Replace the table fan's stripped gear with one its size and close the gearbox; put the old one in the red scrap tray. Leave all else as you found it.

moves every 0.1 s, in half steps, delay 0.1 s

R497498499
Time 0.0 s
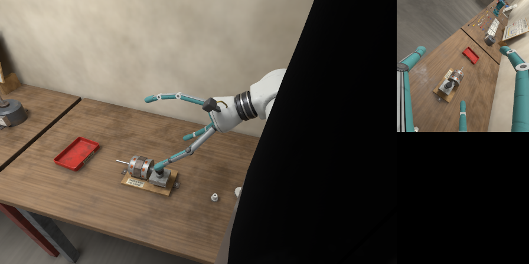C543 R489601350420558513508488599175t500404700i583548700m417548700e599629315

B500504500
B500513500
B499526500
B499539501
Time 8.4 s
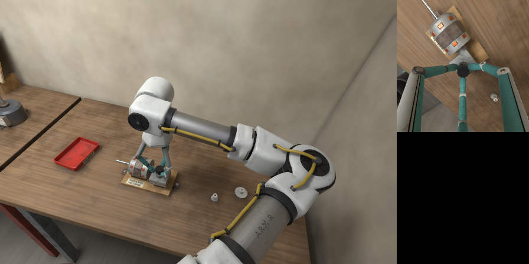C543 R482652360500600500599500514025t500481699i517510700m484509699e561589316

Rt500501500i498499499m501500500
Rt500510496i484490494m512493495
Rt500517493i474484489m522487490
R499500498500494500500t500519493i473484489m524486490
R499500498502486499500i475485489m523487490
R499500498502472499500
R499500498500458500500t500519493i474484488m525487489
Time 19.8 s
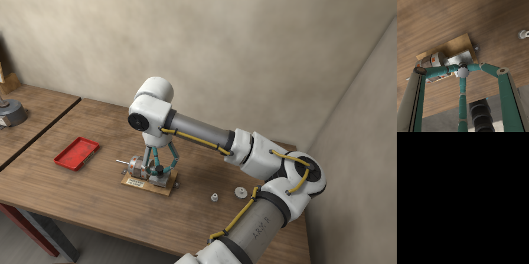C543 R482652360500600500549500413020t500483699i515509699m486508699e561596317

R499496496500412500500
R499496498500456500500
R499496498
hold
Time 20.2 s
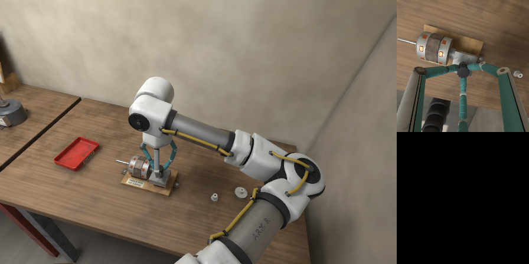C543 R482652360500600500589500454020t500484699i516508699m487509699e561597317

hold
Rt500511496i487492495m513493495
Rt500501500i500500501m500500501
R499496498500506500500t500499500i501500500m499500500
R499496498500518500500t500499500i501501500m499501500
R497496499500556500500t500499499i501501499m499501499
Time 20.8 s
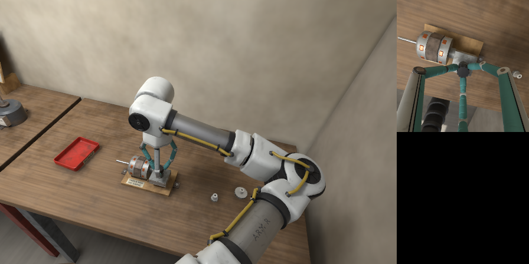C543 R482651360500600500589500453025t500481700i517509700m485509699e561597317

R497496499502594499500t500498500i502502500m498502500
R497498499502622499500t500496500i503502500m496502500e501490497
R497498499500632500500t500495500m496502500
R497498499500634500500t500497500
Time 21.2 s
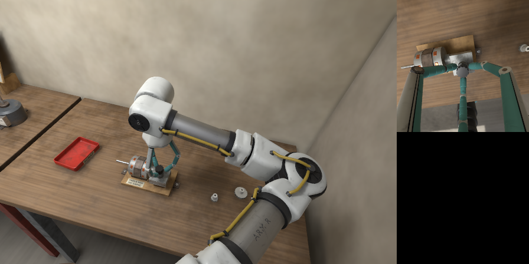C543 R482651360500600501550500413031t500478699i520511699m482511699e561596316

R497498499500634500500m498500500
R497498497500634500500i500501500e501490497
R497498497500634500500
R497498499500636500500
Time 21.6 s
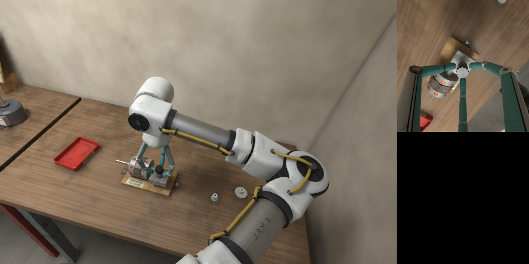C543 R482651360500600500471500404035t500476699i520512699m480512699e561595316

R497498499500636500500e505486494
R497498499500634500500
R497496499500634500500
R497498499500634500500
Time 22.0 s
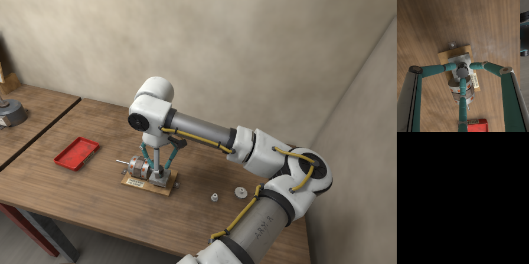C543 R482651360500600500410500456035t500476699i520512699m480512699e561592316

R497498499500634500500
R497498499500634500500e506490494
R497496499500634500500
R497496499500636500500
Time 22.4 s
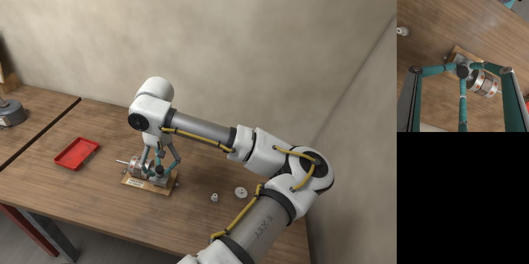C543 R482651360500600500407500536035t500476699i520512699m480512699e561590316

R497498499500636500500
R497498499502634499500e505488494
R497498499502634499500
R497498499500634500500
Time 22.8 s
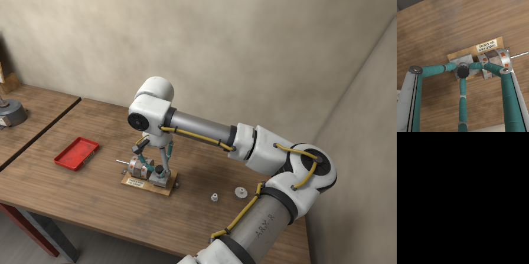C543 R482651360500600500463500593035t500476699i520512699m480512699e561588315

R497498497501634502500
R497498499500634500500e505488494
R497498499500636500500
R497498499500636500500
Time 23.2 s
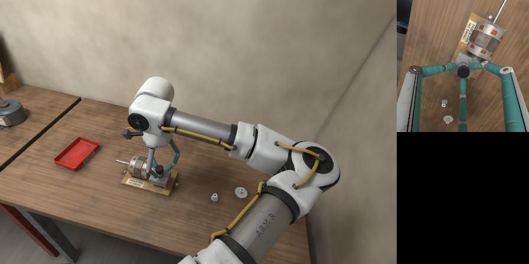C543 R482651360500600500543500590035t500476699i520512699m480512699e562586315

R497498499500634500500
R497496499502634499500e506484492
R497496499502626499500
R497498499502590499500
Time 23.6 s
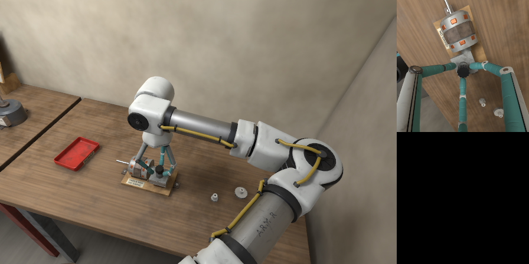C543 R482651360500600500595500530035t500476699i520512699m480512699e561584315

R497498499500546500500
hold
hold
hold
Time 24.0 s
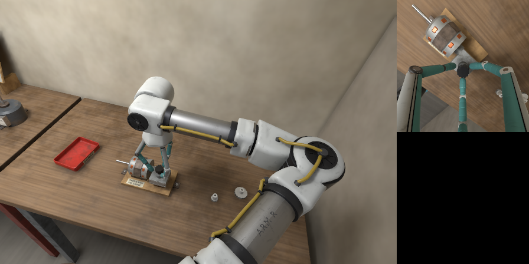C543 R482651360500600500600500501035t500476699i520512699m480512699e561582314

Rt500502500i498498500m502499500
R497500499t500504500i496497500m503498500
R497500499500498500500t500504500m503498500
R497500499500496500500t500504500i496498500m503498500
R499498498500488500500t500504500i495498500m503498500
R499498498500474500500t500504500i499500500m503498500
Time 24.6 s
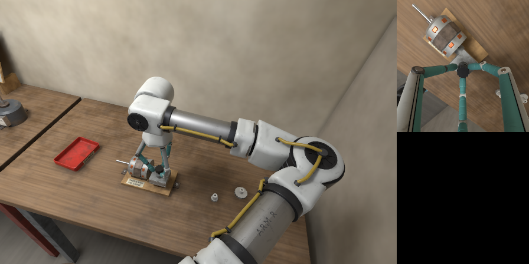C543 R482652360500600500600500502026t500480699i517510700m483510699e561582314

R497498497500438500500t500499500m504498500
R497498497500402500500t500504499i494496498m504498499
R497498499500378500500t500511496i484490494m513494495e504512499
R497498499500370500500t500516495i480486492m518491493
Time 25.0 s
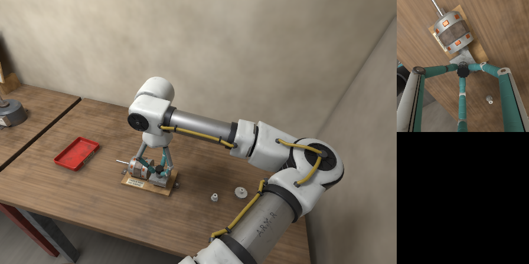C543 R482651360500600500594500534024t500481699i516511700m484508699e562584314

R497498499500368500500t500514495
R497496499500366500500m518492493
R497496499500366500500i482485492e502512499
R497496499500366500500m519493493
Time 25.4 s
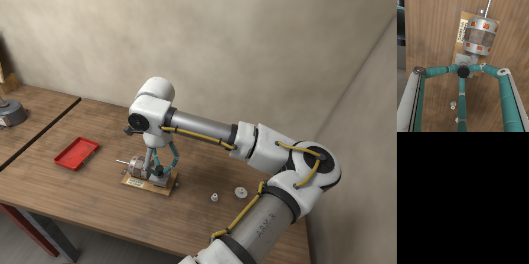C543 R482652360500600500542500591021t500484699i514512700m485506699e562586315

R495496497500366500500
R495496497500366500500
R495496497502366499500t500514495i480483491m522492492e500512500
R495496497500366500500t500517494i478481489m525491490
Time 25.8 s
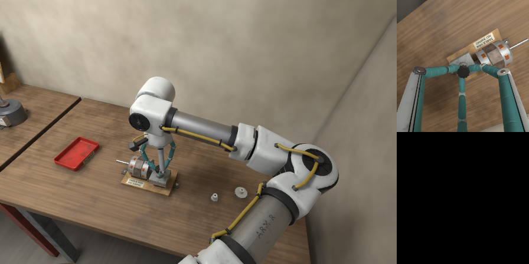C543 R482652360500600500462500593021t500484698i514512699m485506699e562588315

R495496497499366498500t500519493i475480488m527490489
R495496497499366498500
R496496495500366500500e503510497
R496496495500366500500
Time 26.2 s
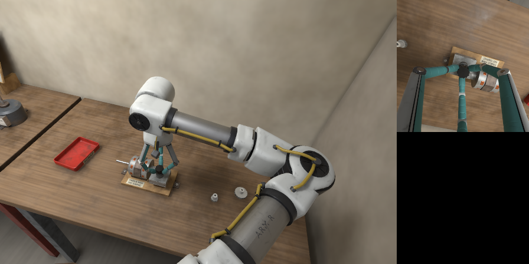C543 R482652360500600500404500526021t500484698i514511699m485506699e561591316

R496496495500366500500
R496496495499366498500t500518494i476479488m528491489
R496496495499366498500
R498496494499366498500e502510499
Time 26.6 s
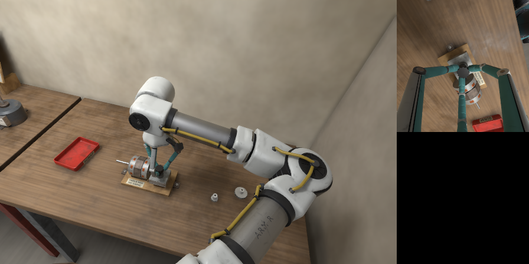C543 R482651360500600500410500457021t500484698i513511699m485506699e561592316

R498496494500366500500
R498496494500366500500
R499496496500366500500i476479488m528493489e503510497
R501496496500366500500
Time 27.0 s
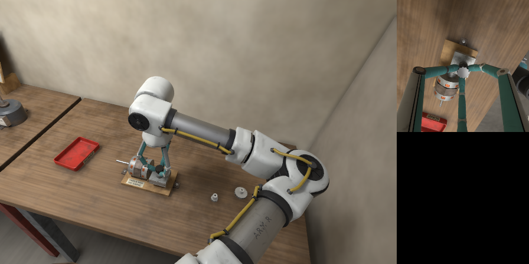C543 R482651360500600500470500405021t500483699i514511699m485506699e561594316

R501496496500366500500
R501496496500366500500
R501496497501366497500e503508497
R499496498501372497500
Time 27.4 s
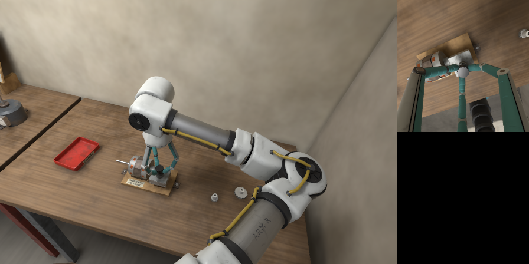C543 R482651360499600500549500413021t500483699i515510699m486506699e561596316

R499496498502410499500
hold
Rt500516495i478482490m523494492
Rt500514495i481484491m520496493
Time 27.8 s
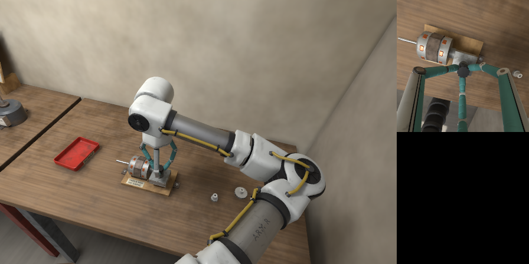C543 R482651360500600500589500455021t500483699i515510700m486507699e561597316

Rt500516495i478482490m523494492
Rt500513496i482486493m518495494
Rt500504499i494495498m506498498
R500496500499502498500t500499500i501500500m499500500
R500496500499506498500t500499500i501501500m499501500
R497496499500518500500t500499500i502501500m499501500
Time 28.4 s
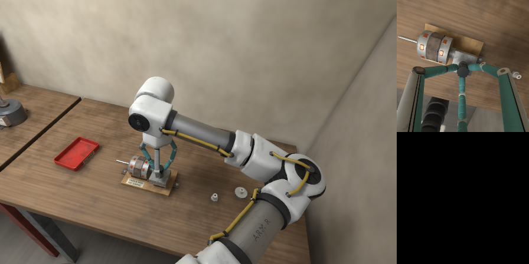C543 R482651360500600500589500455024t500481699i516511700m484507699e561597316

R497496499500556500500t500499500i502501500m499502500
R497498499500596500500t500497500i503502500m497502500
R497498499500622500500t500497500e505490496
R497498499500632500500i502501500m497502500
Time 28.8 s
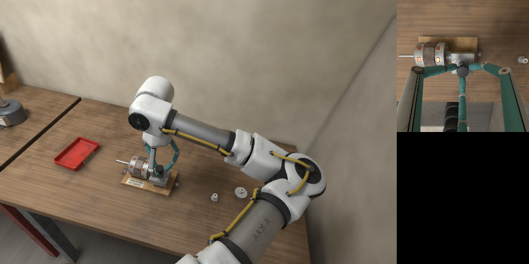C543 R482651360500600500566500425030t500479699i519512700m482509699e561597316

R497498499500634500500
R497498497500634500500i501499499m499502500
R497498497500634500500t500499500e505490494
R497498499500634500500
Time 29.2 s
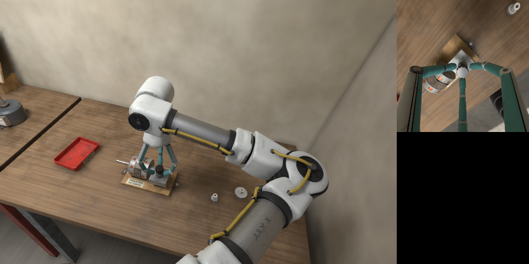C543 R482651360500600500491500400034t500477699i520512700m480511699e561595316

R497496499500636500500
R497498499500636500500
R497498499500634500500e506488494
R497498499500634500500
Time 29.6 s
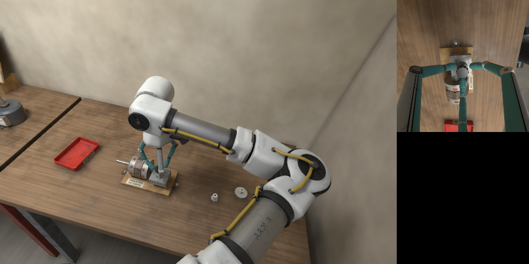C543 R482651360500600500421500439034t500476699i521512699m480511699e561593316

R497498499500634500500
R497498499500634500500
R497498499500634500500e505488494
R497496499500634500500
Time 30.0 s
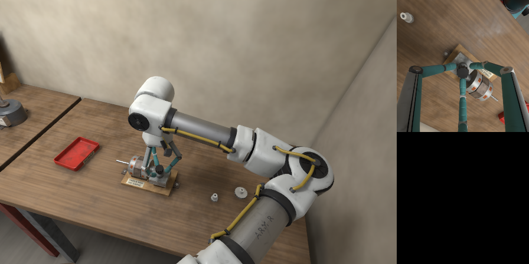C543 R482651360500600500401500516034t500476699i521512699m480511699e561591316

R497496499500636500500
R497498499500636500500
R497498499500636500500e505488494
R497498499500634500500
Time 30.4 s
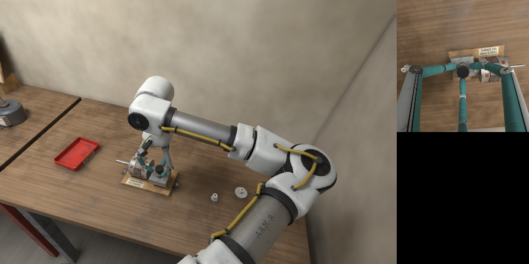C543 R482651360500600500445500584034t500476699i521512699m480511699e561589315

R497498499500634500500
R497498499500634500500
R497498499500634500500e505488494
R497498499502634499500
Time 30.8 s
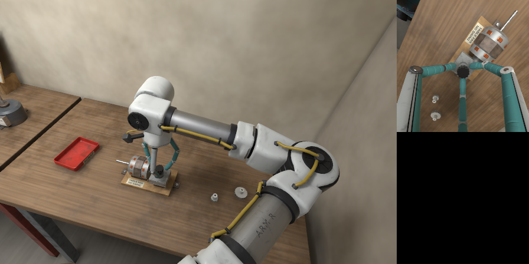C543 R482651360500600500524500597034t500476699i521512699m480511699e561586315

R497498499502634499500
R497496499502636499500
R497496499500636500500e506484492
R499498496500628500500
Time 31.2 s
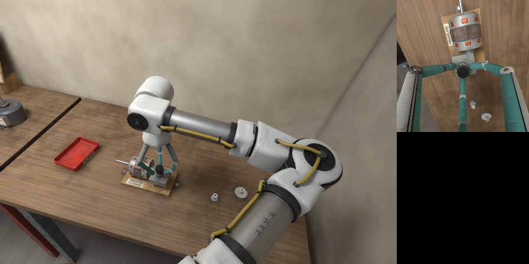C543 R482651360500600500587500549034t500476699i521512699m480511699e561584315

R499498498500588500500
R497498499500544500500
hold
hold
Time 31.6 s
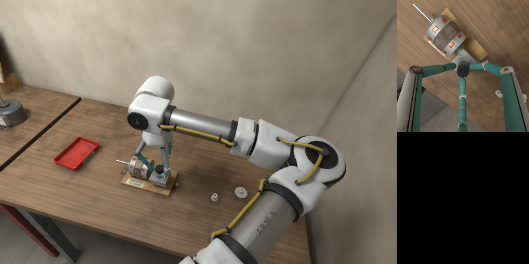C543 R482651360500600500600500502034t500476699i521512699m480511699e561582314

hold
R497498497t500502500i498499500m502499500
R497500497t500504500i496498500m504498500
Rt500504500
R497500499500498500500t500504500i497498500m504498500
R497498499500490500500t500504500i496498500m504498500
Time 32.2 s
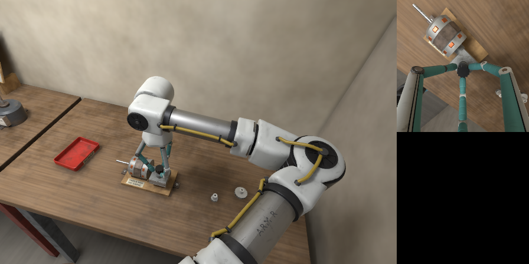C543 R482651360500600500600500502028t500480699i518511699m483510699e561582314

R497498499500474500500t500504500i501500500
R497498499502438499500t500501500i499499500m501500500
R497498499502402499500t500508497i490493496m510495496
R497498499500378500500t500513495i481488493m518491493
